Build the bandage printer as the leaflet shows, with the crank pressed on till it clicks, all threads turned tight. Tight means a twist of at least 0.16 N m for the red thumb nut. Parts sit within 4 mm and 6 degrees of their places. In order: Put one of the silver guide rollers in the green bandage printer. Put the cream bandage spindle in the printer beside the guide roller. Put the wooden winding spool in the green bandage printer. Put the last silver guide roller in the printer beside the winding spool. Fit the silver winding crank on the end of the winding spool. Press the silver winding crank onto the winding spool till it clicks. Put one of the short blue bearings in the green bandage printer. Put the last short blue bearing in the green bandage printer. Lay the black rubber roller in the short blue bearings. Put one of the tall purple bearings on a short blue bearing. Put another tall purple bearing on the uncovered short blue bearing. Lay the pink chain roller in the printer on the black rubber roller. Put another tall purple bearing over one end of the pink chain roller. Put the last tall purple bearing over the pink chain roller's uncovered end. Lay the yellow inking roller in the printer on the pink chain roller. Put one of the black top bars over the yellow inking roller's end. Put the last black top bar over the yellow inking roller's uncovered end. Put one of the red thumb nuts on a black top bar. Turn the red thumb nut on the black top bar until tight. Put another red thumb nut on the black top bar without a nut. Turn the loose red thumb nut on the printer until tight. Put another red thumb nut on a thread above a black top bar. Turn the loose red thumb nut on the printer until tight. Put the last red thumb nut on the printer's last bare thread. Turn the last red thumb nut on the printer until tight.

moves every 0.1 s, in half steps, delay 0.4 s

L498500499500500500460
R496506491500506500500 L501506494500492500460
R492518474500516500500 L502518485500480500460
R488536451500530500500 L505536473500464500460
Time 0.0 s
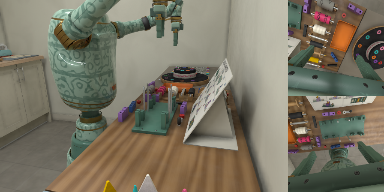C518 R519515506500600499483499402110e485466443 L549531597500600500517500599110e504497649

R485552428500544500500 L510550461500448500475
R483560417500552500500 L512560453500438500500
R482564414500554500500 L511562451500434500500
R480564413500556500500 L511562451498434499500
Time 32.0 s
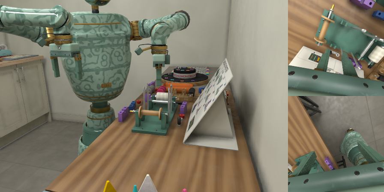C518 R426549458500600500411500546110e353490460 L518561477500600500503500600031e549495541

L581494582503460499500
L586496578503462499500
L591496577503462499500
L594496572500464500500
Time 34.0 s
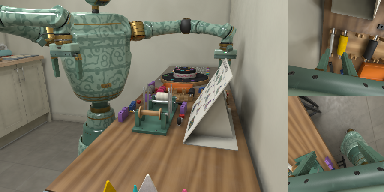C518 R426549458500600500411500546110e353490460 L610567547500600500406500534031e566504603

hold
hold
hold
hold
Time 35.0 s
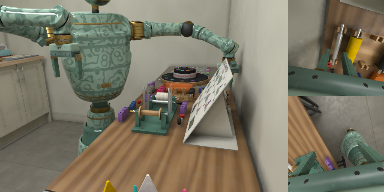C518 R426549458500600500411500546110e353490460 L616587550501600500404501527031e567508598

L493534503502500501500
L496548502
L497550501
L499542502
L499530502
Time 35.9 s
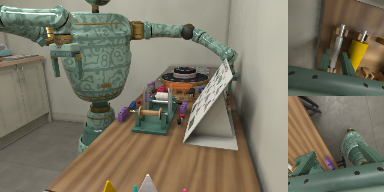C518 R426549458500600500411500546110e353490460 L615598550500600501404500527028e567512594

L500498500500500500483
hold
hold
hold
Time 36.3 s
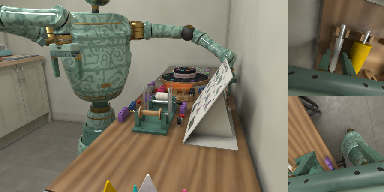C518 R426549458500600500411500546110e353490460 L615601550500600501404500527028e567513593

L499496502
L499478502500500500495
L500454500
L500434500
L497420501
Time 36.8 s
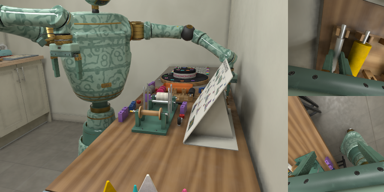C518 R426549458500600500411500546110e353490460 L615601550500600501404500527015e567513593

L496406500500502500500
L492394498500504500500
L485390493502506501500e497464520
L479392492502506501500
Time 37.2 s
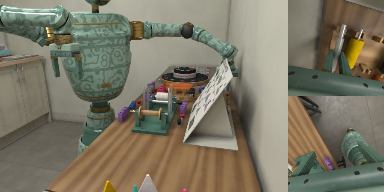C518 R426549458500600500411500546110e353490460 L615590550501600501404500527015e567510597

L471396487502508501500
L459400482501512503500
L445408478501518503500
L432418473500522500500
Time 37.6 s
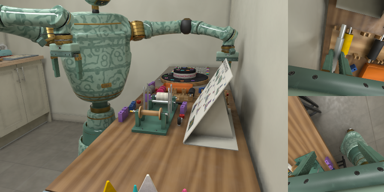C518 R426549458500600500411500546110e353490460 L613568549501600501405501530015e566503603

L419436464500524500500
L410452459501528503500e495464492
L402472457501530503500e494456491
L398486456501532503500e495462485
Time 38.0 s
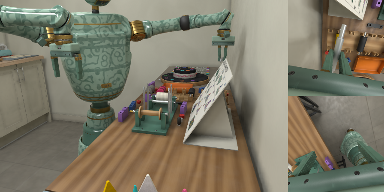C518 R426549458500600500411500546110e353490460 L603548545501600500408500540015e565498606

L398500456501532503500e498476480
L399506455499532502500e500480469
L398510452499534502500
L398508449501534503500
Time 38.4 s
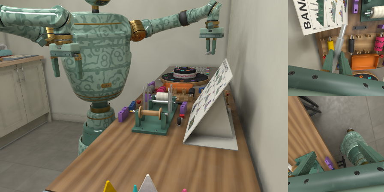C518 R426549458500600500411500546110e353490460 L585539536501600501418501558015e564492606

L401508444501536503500
L404510442499538502500
L408512436499540502500
L410510433498540503500
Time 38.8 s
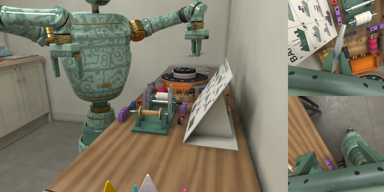C518 R426549458500600500411500546110e354490460 L564540526501600500435500576015e564487600

L413510428498542503500
L418512424499544502500
L423514418499544502500
L427518416499544502500
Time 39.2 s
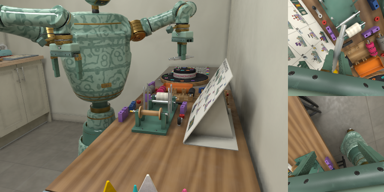C518 R426549458500600500411500546110e354490460 L544542513501600501458500591015e563482585

L431532418499544502500
L436548424499542502500
L446568434499534502500
L455584447499528502500
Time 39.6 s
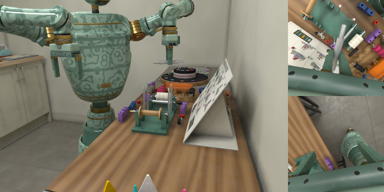C518 R426549458500600500411500546110e354490460 L528545497501600500489500599015e557480565

L466596460497522501500
L474604473497516501500
L483608482499510502500
L487606490499506502500
